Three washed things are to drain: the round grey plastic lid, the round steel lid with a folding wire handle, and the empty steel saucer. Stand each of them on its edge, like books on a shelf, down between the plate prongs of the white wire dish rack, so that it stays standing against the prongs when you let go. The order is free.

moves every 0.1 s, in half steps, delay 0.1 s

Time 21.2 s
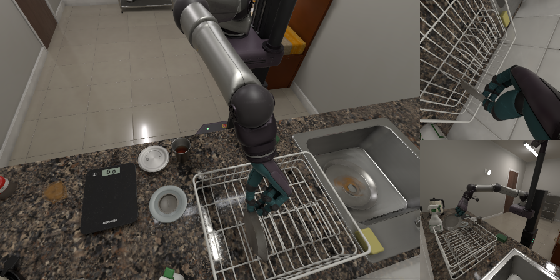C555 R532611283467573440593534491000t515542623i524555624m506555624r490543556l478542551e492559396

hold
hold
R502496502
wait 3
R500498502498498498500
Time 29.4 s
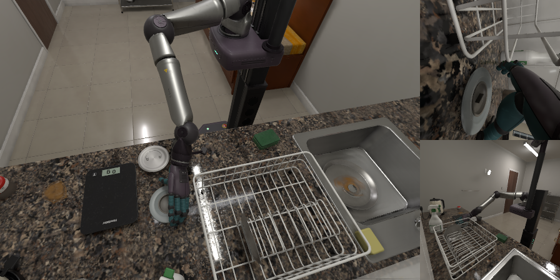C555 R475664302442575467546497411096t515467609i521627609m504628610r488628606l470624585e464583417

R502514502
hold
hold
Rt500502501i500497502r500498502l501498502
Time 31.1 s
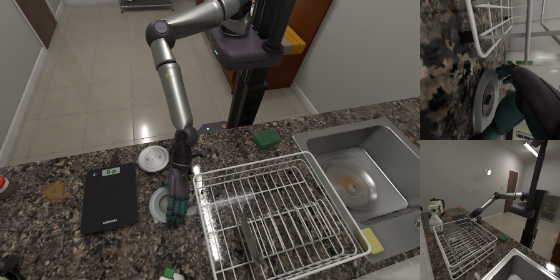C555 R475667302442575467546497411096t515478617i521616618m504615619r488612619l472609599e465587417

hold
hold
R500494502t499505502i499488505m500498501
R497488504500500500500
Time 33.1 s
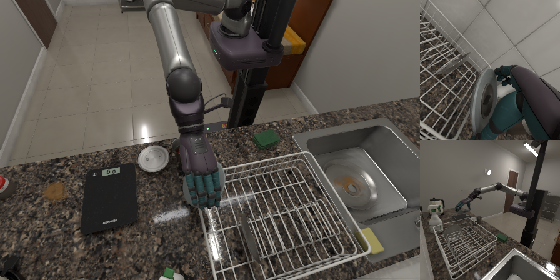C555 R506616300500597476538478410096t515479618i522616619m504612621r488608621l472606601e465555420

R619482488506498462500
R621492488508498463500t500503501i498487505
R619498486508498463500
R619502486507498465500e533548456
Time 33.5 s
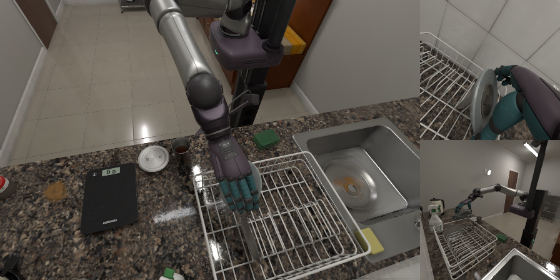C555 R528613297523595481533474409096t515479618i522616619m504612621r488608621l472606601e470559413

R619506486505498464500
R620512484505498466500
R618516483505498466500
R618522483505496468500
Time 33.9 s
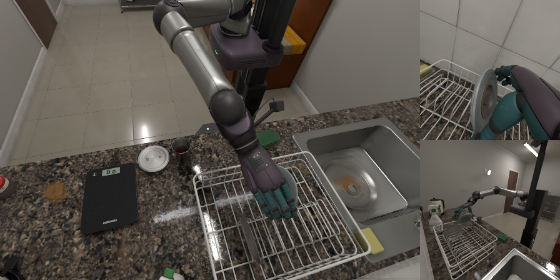C555 R550614294543589485528471409096t516479618i521616619m504611621r488608621l472606601e476567405

R618526481503496468500
R616530479501496468500e563590461
R612534478499498467500
R604536479497500469500t499503501m501499501
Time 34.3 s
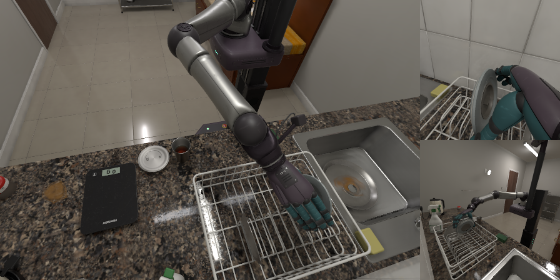C555 R572619290561579488525467409096t516479618i521616619m504611621r488608621l472606601e486579397

R588534481494500473500
R567528484493500477500
R538518492
hold
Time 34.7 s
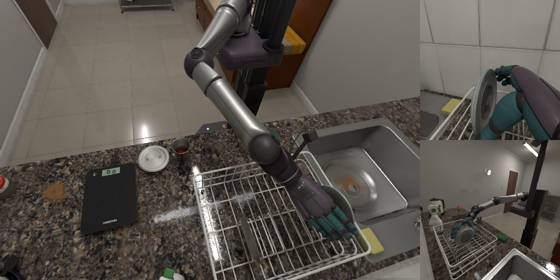C555 R587625286573567487519461410096t516478617i521616619m504611622r488608621l472606601e497595394

hold
hold
hold
R502498502
Rm500498500e503492496
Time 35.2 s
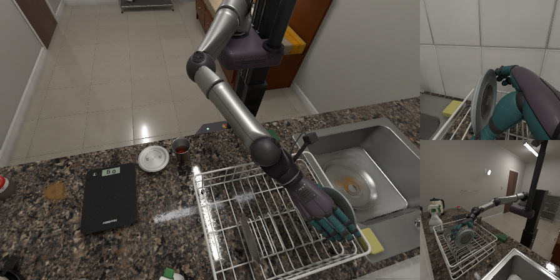C555 R588625286573566486519461410096t516478617i521616619m504611622r488608621l472606601e499598393

Re499476496
Re499464492
Re499458494
Re503464492
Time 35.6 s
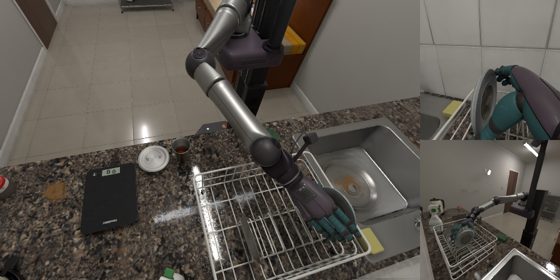C555 R588625286574566486519461410096t516478617i521615619m504610622r488608621l472606601e499595393

Re505466493
Re507466491
Re507468493
Re509466493
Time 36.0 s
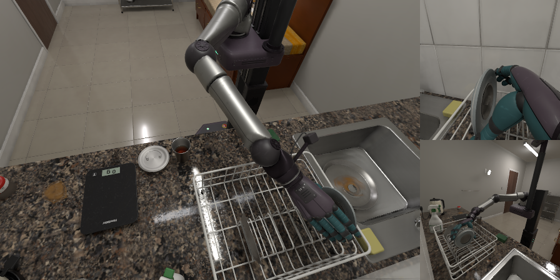C555 R588625286573566486519461410096t516478617i521615619m504610622r488608621l472606601e499588392

Re511470492
R500498502500500498500e511476494
R500504502501500496500e509494497
R498508500501498494500e511514496
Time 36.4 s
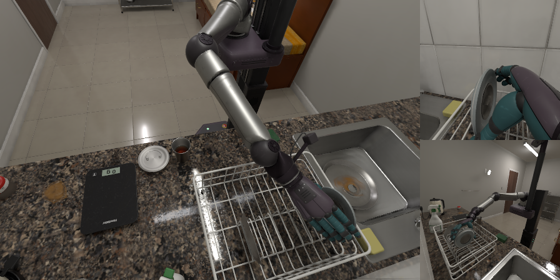C555 R588625285574566486518461410096t516478617i521615619m504610622r488608621l472606601e499582391

R498520502501498494500e511528496
R500526502
R500530502
R502534502
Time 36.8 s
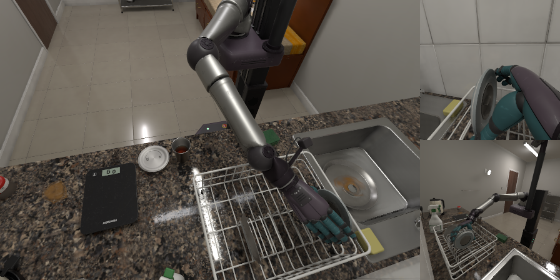C555 R588629285576564487518461410096t516478617i521615619m504610622r488608621l472606601e500585391

R500538502
R499542504i499489504
R499542504
R499544504
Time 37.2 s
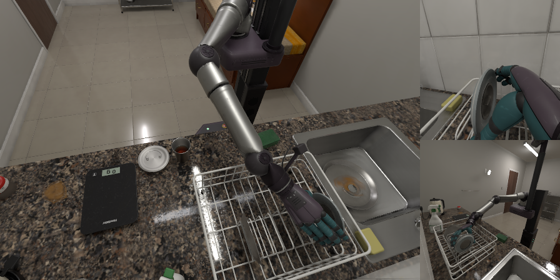C555 R588637285576564487518461410096t516478617i521615619m504610622r488608621l472606601e502591391

R500542502
R500540502
R500532502
R502522502
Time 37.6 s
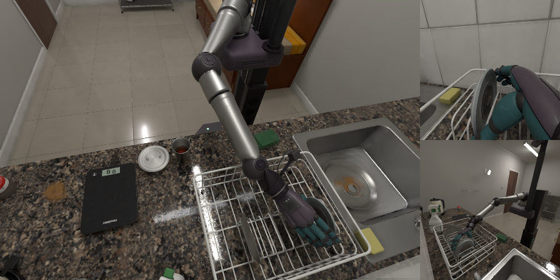C555 R587644285576564487518461410096t516478617i521615619m504610622r488608621l472606601e504597391

R501512504
hold
hold
hold
hold
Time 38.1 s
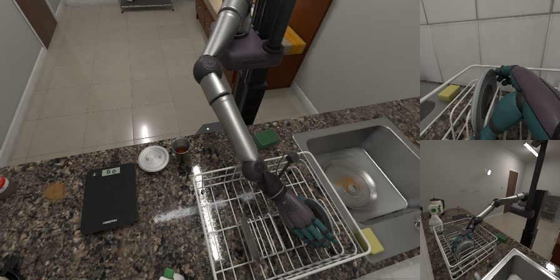C555 R587647285576564487518461410096t516478617i521615619m504610622r488608621l472606601e505600391

Rt498504501
Rt499502501i500495502m500500501
Rt500499500i500501500m500501500
Rt503497499i500502499m500502499r500503499l500502498
Rt501496497i500503497m500504496r500505497l500505497
Rt500492495i500510491m500512492r500513491l499513489
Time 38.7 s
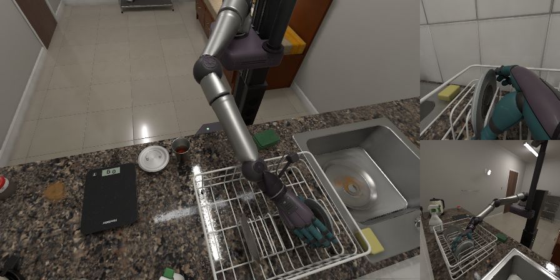C555 R587647285576564487518461410096t516477617i521618618m504611622r488609621l472606601e505600392

Rt498493494i500509492m500512492l500511491
Rt496494495i500505495m500509495r500509493l499509492
Ri500499500r500506496
R491490503t497500499l500502498
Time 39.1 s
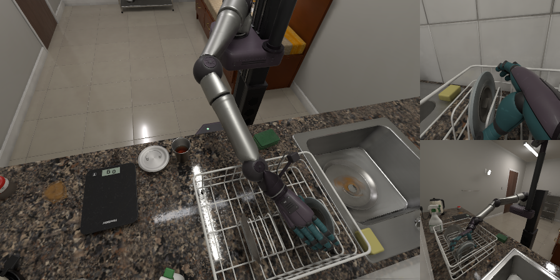C555 R588647285576564487518461410096t517467611i521626611m504623613r488621612l471619591e505599391

R481478507i500500501m500500501r500501500l501500500
R463458515500498502500t499502501m500500501
R449442527499498504500t501506504i500498501m500499501r500498501l501498502
R432432538499496508500t501509506i500495502m500497501
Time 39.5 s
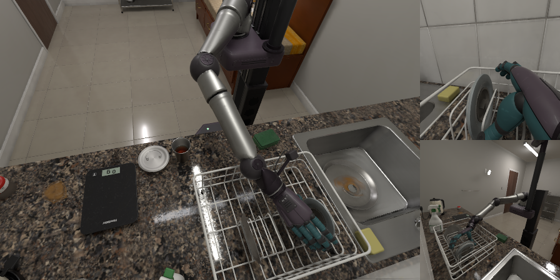C555 R585643286576564487518461410096t514467610i521625612m504624614r488624611l471620589e501597392

R416430546498496512500t501502502i500496502m500497501r500498501
R403436550498496516500t500498499i500499501m500499501
R397444553497496520500t500501500i500498501m500499501r500499501l500499501
R394454557499494522500t500499500i500502499m500501500
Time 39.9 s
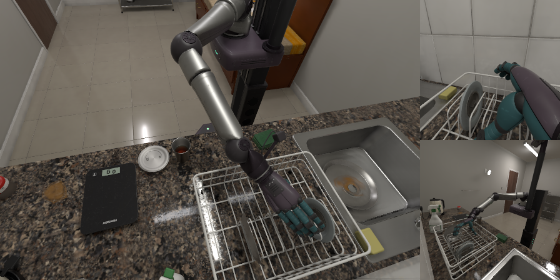C555 R570632293571569487522461411096t515472614i521621614m504622615r488622612l471619591e485583398

R392462557498492524500t500502501i500501500m500499500
R392470559498492526500t500505503i500499501m500498500
R392476559496492528500t500508504i500495502m500497501
R392482559496492530500t500499500i500499501m500500501
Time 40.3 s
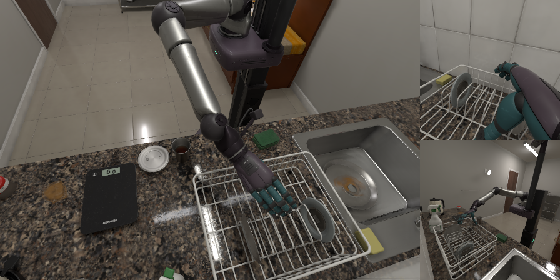C555 R550625303561578488530463412096t515474615i521622614m504621615r488622612l471618592e473567408

R390490558496492530500t500497498i500500501
R390494558495492532500t500494497i500504498m500502500
R390500560495492532500t500498499i500501500
R390504558497492534500t500499499
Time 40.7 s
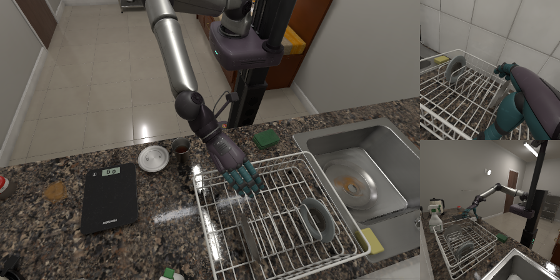C555 R529623313546588488541467415096t515474615i521620615m504621616r488622612l471618592e465556419

R392510559497492536500e484450552
R392516557496492538500i500499500e487456549
R394522557494492538500e487466549
R395530555494492538500e485478544
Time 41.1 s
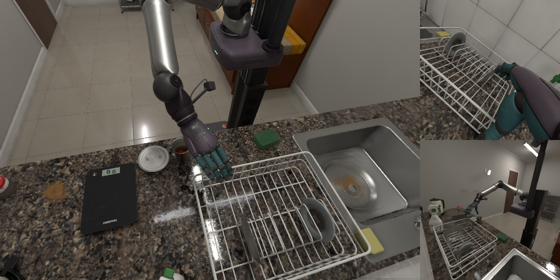C555 R509625323526596487551475418096t514474614i521621615m504622616r488622612l471618592e461548430

R397536555494492538500e486484542
R397544553495492536500e486492536
R399552552495492536500e485500532
R404560548497492534500e482514528
